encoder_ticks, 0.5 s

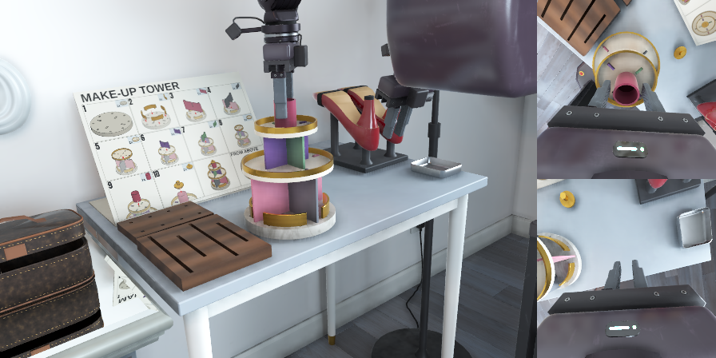R joints 107 41 -122 134 -68 -24 4, 387 -157 151, 34 -3 -94, -8 -100 0, 20. L joints 116 28 -113 113 -72 17 39, 424 90 229, 0 0 -100, 73 -69 0, 56. Torso joints 737. Base. Camera -330 567 389, 82 -47 -32, -51 -86 -6
3269,2517,664,3575,1275,1772,2089,20,3370,2368,760,3332,1233,2241,2497,56,737,0,0,2048

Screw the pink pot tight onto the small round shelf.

3267,2517,663,3573,1277,1771,2088,20,3372,2362,752,3329,1237,2244,3108,56,738,0,0,2048
